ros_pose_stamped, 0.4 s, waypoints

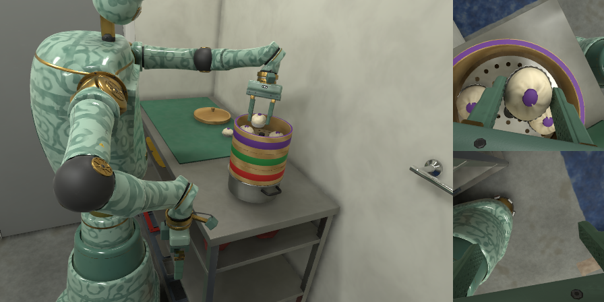R 240 -382 891, -1 0 -100, 1 -100 0, 110. L 517 -63 1163, -15 -32 -94, -90 43 0, 50. Base. Camera 186 -1033 1579, 21 86 -47, 98 -18 10
right_pose: {position: {x: 0.2396, y: -0.3822, z: 0.8911}, orientation: {x: 1.000, y: 0.004, z: -0.005, w: 0.001}}
right_gripper: {position: 0.1100}
left_pose: {position: {x: 0.5172, y: -0.0626, z: 1.1635}, orientation: {x: 0.523, y: -0.833, z: 0.095, w: 0.150}}
left_gripper: {position: 0.0505}
base: {forward: 0.0000, left: 0.0000, turn_left: 0.000}

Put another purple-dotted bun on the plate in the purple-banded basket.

right_pose: {position: {x: 0.2390, y: -0.3804, z: 0.8922}, orientation: {x: 1.000, y: 0.004, z: -0.004, w: 0.002}}
left_pose: {position: {x: 0.5164, y: -0.0600, z: 1.1643}, orientation: {x: 0.523, y: -0.833, z: 0.096, w: 0.150}}
left_gripper: {position: 0.0494}
base: {forward: 0.0041, left: -0.0192, turn_left: 0.000}
